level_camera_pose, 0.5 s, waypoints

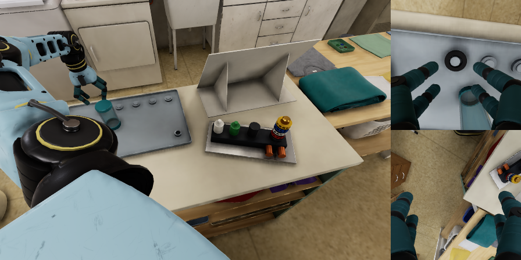R 477 109 132, 0 100 0, -69 0 72, 112, tips 19 -66 131, 19 66 131, -19 66 131, -19 -66 131. L -400 514 566, 1 100 -1, 94 -1 34, 46, tips 18 31 131, 19 -31 131, -19 -31 131, -19 31 131. Base. Head 46 52. Camera 598, 0 79 61, 100 0 0
R619527283500600500431500572112t500500500i500500500m500500500r500500500 L400629392501600499594499534046t500500500i500500500m500500500r500500500 B500500500 E500500

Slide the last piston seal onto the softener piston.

L400642392500600500594500534046
